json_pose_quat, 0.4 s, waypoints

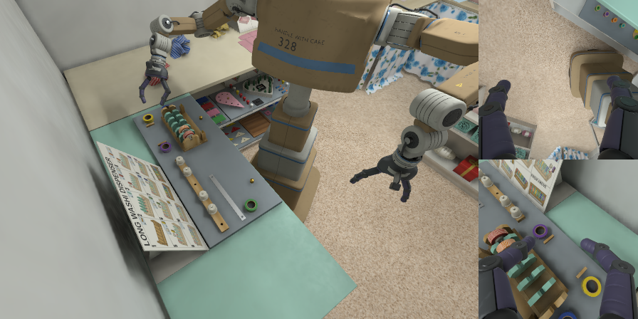R 363 -520 994, 74 20 -64, 26 -97 0, 61, tips 0 -39 146, 0 38 146. L 405 371 1009, 0 0 -100, 0 -100 0, 126, tips 0 75 146, 0 -74 147. Base. Camera 948 159 1675, -55 -26 -80, -44 90 0
{"right": {"position": [0.363, -0.520, 0.994], "rotation": [0.057, -0.898, -0.119, -0.420], "gripper": 0.061, "thumb": [0.000, -0.039, 0.146], "index": [0.000, 0.038, 0.146]}, "left": {"position": [0.405, 0.371, 1.009], "rotation": [0.000, -1.000, 0.000, 0.001], "gripper": 0.126, "thumb": [0.000, 0.075, 0.146], "index": [0.000, -0.074, 0.147]}, "base": [0.000, 0.000, 0.000]}

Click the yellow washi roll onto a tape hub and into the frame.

{"right": {"position": [0.336, -0.616, 0.916], "rotation": [0.054, -0.899, -0.121, -0.418], "index": [0.000, 0.039, 0.146]}, "left": {"position": [0.405, 0.370, 1.010]}}
